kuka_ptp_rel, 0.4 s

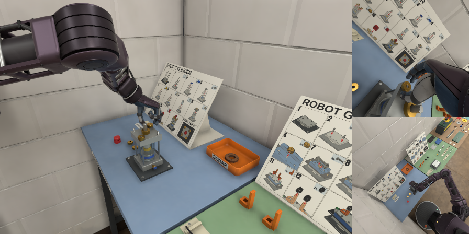R joints 107 32 -125 111 52 -60 92, 528 -96 995, 0 -9 -100, 100 3 0, 29, tips 13 19 104, 20 60 105, 5 60 105, -9 34 56, -18 33 50. Torso joints 724. Base. Camera 275 -691 1328, 46 77 -44, 86 -52 -1

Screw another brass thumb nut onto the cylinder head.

PTP_REL {A1 -0.07, A2 0.05, A3 -0.01, A4 0.08, A5 -0.13, A6 -0.03, A7 0.09}
GRIP(20.5)
SET_thumb({thumb_x -0.8, thumb_y 4.3, thumb_z 0.0})
SET_index({index_x 0.1, index_y -3.7, index_z -0.2})
SET_middle({middle_x -0.7, middle_y -5.0, middle_z 0.1})
